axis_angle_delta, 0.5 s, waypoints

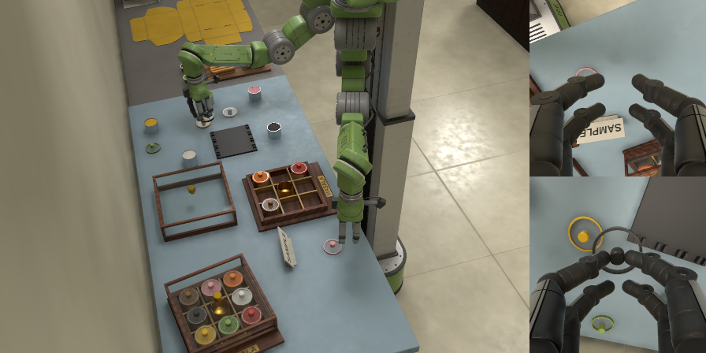R 513 -180 91, 1 0 -100, -33 94 -1, 13, tips 18 -15 147, 18 15 147, -18 12 146, -18 -12 146. L 219 559 157, 0 0 -100, 35 94 0, 28, tips 19 22 147, 18 -22 147, -18 -21 147, -18 21 147. Base. Camera 619 1526 1408, -13 -70 -70, -97 25 -7

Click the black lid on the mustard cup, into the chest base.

right position: -18.1 8.2 0.1; rotation: 0.15 0.98 0.10 0.8; gripper: 1.0; thumb: 0.0 0.2 0.0; index: 0.0 -0.3 0.0; middle: 0.0 0.0 0.0; ring: 0.0 0.0 0.0
left position: 0.1 0.0 0.0; gripper: 2.8; index: 0.0 0.0 0.0; middle: 0.0 0.0 0.0; ring: 0.0 0.0 0.0
base: 0.0 0.0 0.0
